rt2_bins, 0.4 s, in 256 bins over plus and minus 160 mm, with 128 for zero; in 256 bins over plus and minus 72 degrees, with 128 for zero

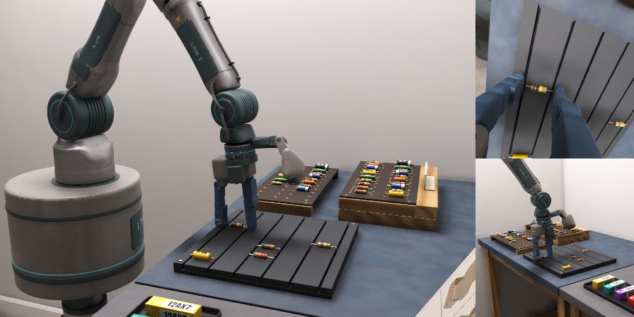R 446 -274 14, 11 -4 -99, 92 -39 12, 53. Camera 392 -1283 394, 3 97 -23, 100 -3 -1

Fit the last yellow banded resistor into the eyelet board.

0 126 129 129 128 128 128 131
